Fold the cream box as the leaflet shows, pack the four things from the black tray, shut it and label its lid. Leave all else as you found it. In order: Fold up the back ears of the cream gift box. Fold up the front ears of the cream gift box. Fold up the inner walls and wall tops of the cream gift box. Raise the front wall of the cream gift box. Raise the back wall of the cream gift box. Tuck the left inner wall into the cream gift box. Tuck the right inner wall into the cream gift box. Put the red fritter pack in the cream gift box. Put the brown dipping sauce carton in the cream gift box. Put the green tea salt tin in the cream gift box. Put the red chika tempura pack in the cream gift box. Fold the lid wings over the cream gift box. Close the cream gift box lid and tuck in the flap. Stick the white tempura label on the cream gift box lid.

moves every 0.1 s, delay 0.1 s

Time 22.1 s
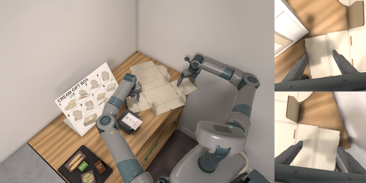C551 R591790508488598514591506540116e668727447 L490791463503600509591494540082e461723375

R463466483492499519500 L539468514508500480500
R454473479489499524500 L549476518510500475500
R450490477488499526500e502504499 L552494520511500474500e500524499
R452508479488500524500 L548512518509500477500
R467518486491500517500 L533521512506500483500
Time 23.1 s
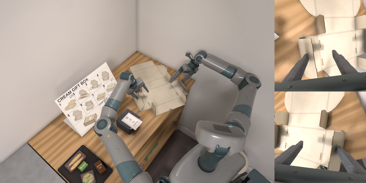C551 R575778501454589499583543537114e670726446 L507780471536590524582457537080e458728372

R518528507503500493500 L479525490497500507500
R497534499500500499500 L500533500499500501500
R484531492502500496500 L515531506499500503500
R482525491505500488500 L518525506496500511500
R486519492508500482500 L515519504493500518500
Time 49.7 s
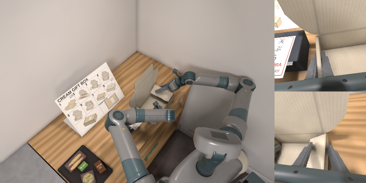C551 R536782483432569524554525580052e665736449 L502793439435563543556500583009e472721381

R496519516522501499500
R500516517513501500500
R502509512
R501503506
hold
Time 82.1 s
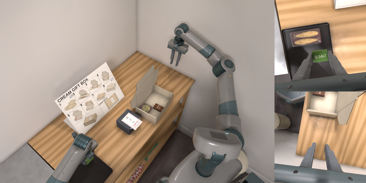C551 R564745512496600495417500555030e627705460 L432780356488599509561500579050e410717271

L557486537500499500500
L557487536
L557486536500499499500
L556486537500499499500
L556486537e522483569
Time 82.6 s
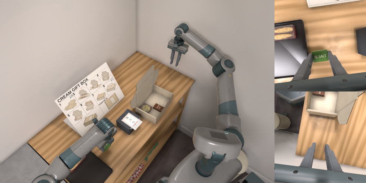C551 R565745512496600495417500555030e627705460 L454775371488599508560501580050e412710301

L556487537501499500500e526482567
L556488537501499500500
L556490537501499499500
L556493538501499499500
L555496539501498499500
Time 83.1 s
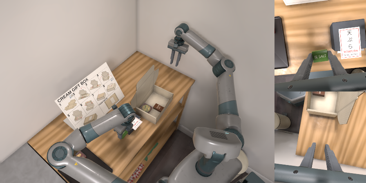C551 R565745512496600495417500555030e627705460 L478769388488599508559501581050e423702331

L555498540
L554501541
L553503542500499500500e548499551
L552504543
L550504545501498500500
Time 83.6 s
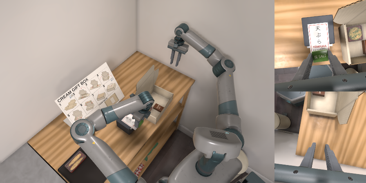C551 R565745512496600495417500555030e627705460 L502769407488599508557500582050e442700356

L547505547
L544505550
L541505553
L532504544
L518503526
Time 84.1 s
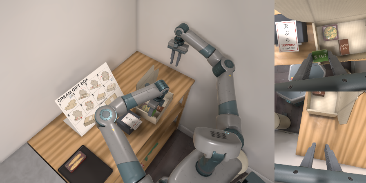C551 R565745512496600495417500555030e627705460 L525771430488599507555501583050e465702374

L506501510
hold
hold
hold
hold
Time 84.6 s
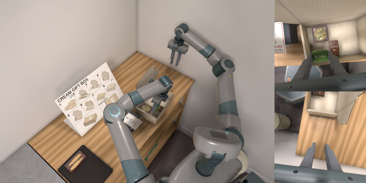C551 R565745512496600495417500555030e626705460 L529772437488599508555500583050e472704378

L499517499e500508502
L498534499
L497546499
L498546500
L499539500
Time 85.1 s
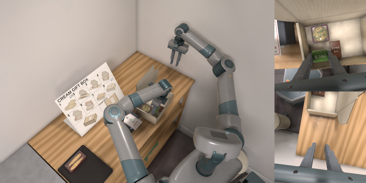C551 R565745512496600495417500555030e627705460 L529779437488599508555500583050e471708379

L500531499
L500518498
hold
hold
hold
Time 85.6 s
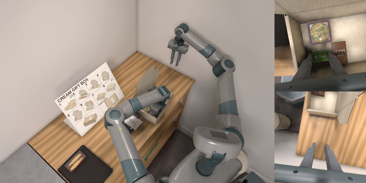C551 R565745512496600495417500555030e627705460 L529794438488599508555500583050e471716380

hold
L500500498500500500507
hold
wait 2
L500496499
L500483499
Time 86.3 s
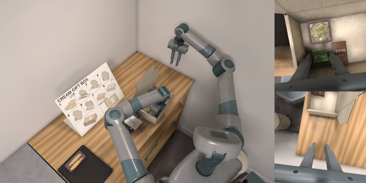C551 R565745512496600495417500555030e627705460 L529794438488599508555500583057e471716380

L499467499e501480498
L499450499e503469497
L497442497500499500500
L487447489501497501500
L474459479501495501500
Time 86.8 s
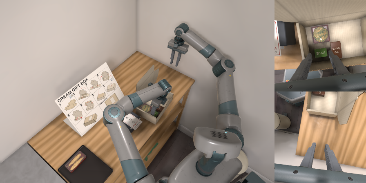C551 R565745512496600495417500555030e627705460 L528777437488599508555500584057e471707378

L461476467501491501500
L452488460501488501500
L450495455500484501500
L452497452500481501500e456492465
L454497450499477500500
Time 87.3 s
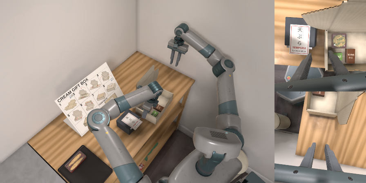C551 R564745512496600495417500555030e626705460 L512769425485599508543499590057e455700367

L455496449499474499500
L455497449499473498500
L453498450499473498500
L451499452499474499500
L449501455499476499500
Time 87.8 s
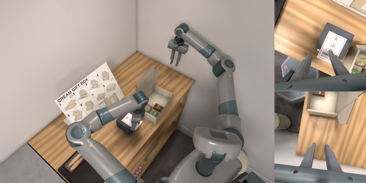C551 R565745512496600495417500555030e627705460 L491768401485599502503499600057e436697349

L447503460499478500500
L444505464499479500500e469507449
L443506466499481500500e472508448
L442507468500482500500e474509446
L441508469500482500500
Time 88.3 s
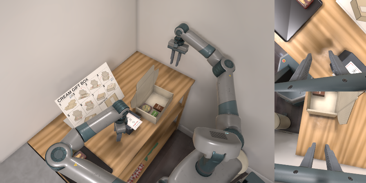C551 R565745512496600495417500555030e627705460 L467770385487599496471500596057e421700325

L441508469500482500500
L441508469499482500500
L441507469500483501500
L441507469500483501500
L442508469500483501500e492510455
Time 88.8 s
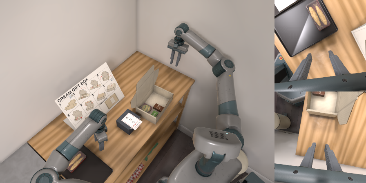C551 R565745512496600495417500555030e627705460 L441774372488599493447500585057e413705302

L442508470500482500500
L442508470500482501500
L441508470500482501500
L445507471500484501500
L461504479500489501500
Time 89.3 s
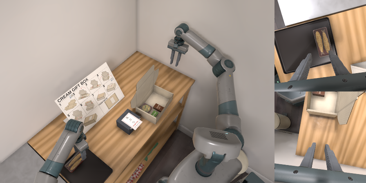C551 R565745512496600495417500555030e627705460 L416777358491599490426500567057e410710282

hold
hold
hold
L501499500500500500500
hold
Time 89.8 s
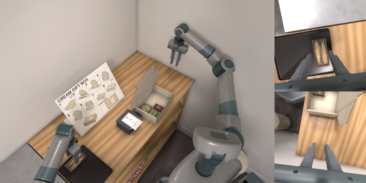C551 R565745512496600495417500555030e627705460 L408778355491599489421499562057e410712276

hold
R500499499
R497499499 L499499498 B499499499
R493499499500499500500 L496499497500499500500 B497498498
R488499500 L492499495 B495496496
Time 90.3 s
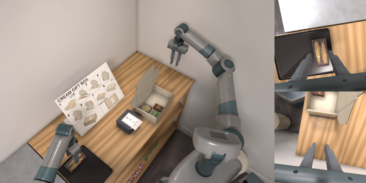C551 R564745512496600495417500556030e627705460 L408778355491599489421500562057e410712276

R482499500500499500500 L489499494 B493494494
R477499501500498500500 L486499493500498500500e500499498 B492493493
R473499502 L483499492e501497496 B490492492
R469499502500498500500 L480499490500498501500e501498493 B489491491
R467499501500498500500 L479499489500498501500e500503494 B489491490
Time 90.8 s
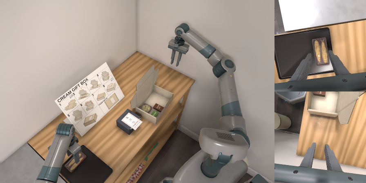C551 R566745512496600494417500556030e627704459 L409779355492599489422500562057e414712277

R465498502501497501500 L479498489500497501500e500502493 B489491490
R464499502 L478499489500497500500 B488490490
R465500502501497500500 L479500489 B488490491
R469499502 L480498490500498500500 B489491491
R471500502500498500500 L482499491500498500500 B491492492
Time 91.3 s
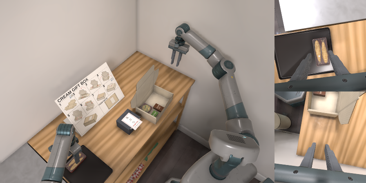C551 R566744512496600495417500555030e625702456 L409778355491599489421500562057e422713277

R474500501500498500500 L484499492500498500500 B492493493
R478500501 L487499494 B494495495
R485499500 L491499495500499501500 B495497496
R491499499 L494499496 B497498497
R496499499
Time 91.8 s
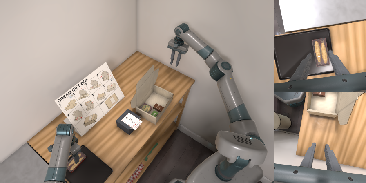C551 R565745512496600494417500555030e619701452 L409778355491599489421500562057e426713277

hold
hold
hold
hold
hold
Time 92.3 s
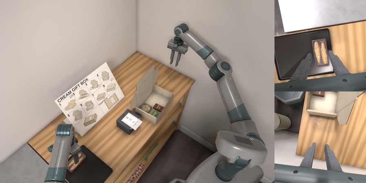C551 R564745512496600495417500556030e619701452 L408779354491599489421500562057e426714277

hold
hold
L501507500500500500519
L502516501500501500500
L502523502
L502525502
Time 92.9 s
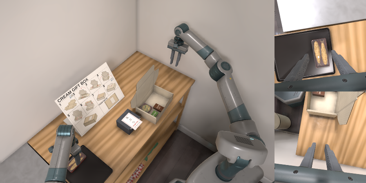C551 R564745512496600495417500556030e619701452 L408781355491599489422500562076e426714277

L501525502500501500500
L501525501
L501517500
hold
hold
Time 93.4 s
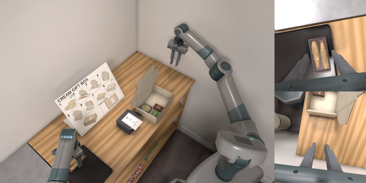C551 R564745512496600495417500556030e619701452 L408792356491599489422500563076e426719278

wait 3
L501499500
hold
hold
L502499500500500500480
hold
hold
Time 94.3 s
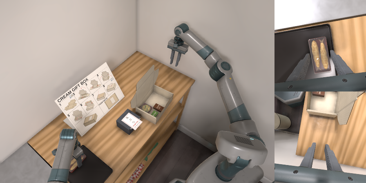C551 R564745512496600495417500556030e619701452 L409792356491599489422500563058e426719278

hold
L501490500
L502474500
L511463505500503500500e501486507
L528463513500508500500e501484513
L544471520500513500500e501486520
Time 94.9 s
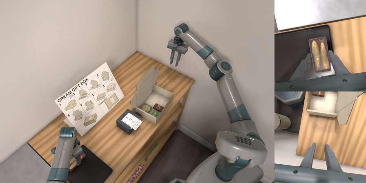C551 R564745512496600495417500556030e619701452 L409788356491599489422500563057e426717278

L555480526500516500500e502486527
L559486528500517500500
L561488529500518500500
L562488529500518500500
L562488528500518500500
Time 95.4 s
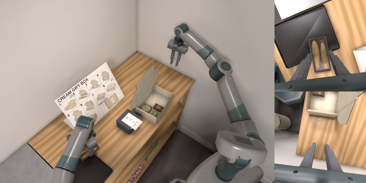C551 R564745512496600494417500556030e619701452 L431777367488599492439500579057e427711288

L562488529500518499500e508488544
L562488529500518499500e511486547
L561488529500518499500
L562488529500518499500
L561489530500518499500
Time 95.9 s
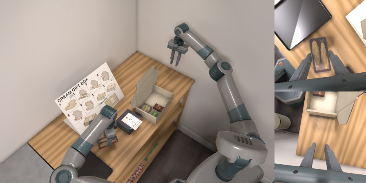C551 R564745512496600495417500556030e619701452 L455773379486599495461500592057e430705307

L561490531500519500500
L559491533500520500500
L557493537500522500500e529491555
L553495542500523499500
L550497547501525499500
